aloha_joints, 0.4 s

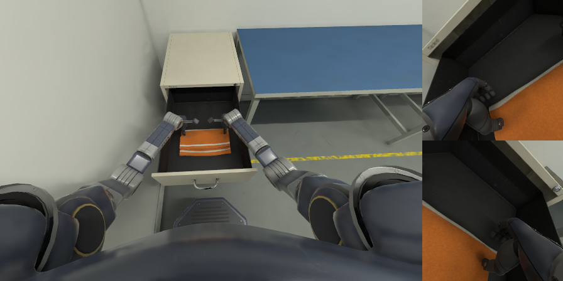R joints 10 33 -43 54 6 -51 31, 599 -110 31, -8 0 -100, 100 0 -8, 52, tips 15 13 124, 21 80 125, 4 80 125, -13 80 122, -28 83 109. L joints 19 35 -53 56 11 -50 30, 599 134 32, -7 0 -100, -100 1 7, 53, tips 15 -13 124, 21 -80 125, 4 -80 125, -12 -81 121, -28 -83 110. Torso joints 503. Base. Head -3 60. Camera 100 -3 758, 49 -3 -87, -5 -100 0
[0.331, 0.606, -0.928, 0.983, 0.198, -0.876, 0.530, 0.55, 0.015, -0.013, 0.124, 0.021, -0.080, 0.125, 0.004, -0.080, 0.125, -0.012, -0.081, 0.121, -0.028, -0.083, 0.110, 0.182, 0.584, -0.750, 0.948, 0.104, -0.899, 0.535, 0.54, 0.015, 0.013, 0.124, 0.021, 0.080, 0.125, 0.004, 0.080, 0.125, -0.013, 0.080, 0.122, -0.028, 0.083, 0.109, 0.503, 0.000, 0.000, 0.000, -0.051, 1.051]

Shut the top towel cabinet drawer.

[0.384, 0.615, -0.950, 1.116, 0.201, -0.974, 0.530, 0.55, 0.015, -0.013, 0.124, 0.021, -0.081, 0.125, 0.004, -0.081, 0.125, -0.012, -0.081, 0.121, -0.028, -0.083, 0.110, 0.214, 0.581, -0.747, 1.084, 0.094, -1.001, 0.521, 0.55, 0.014, 0.013, 0.124, 0.021, 0.080, 0.125, 0.004, 0.080, 0.125, -0.013, 0.081, 0.122, -0.028, 0.083, 0.109, 0.504, 0.000, 0.000, 0.000, -0.051, 1.051]
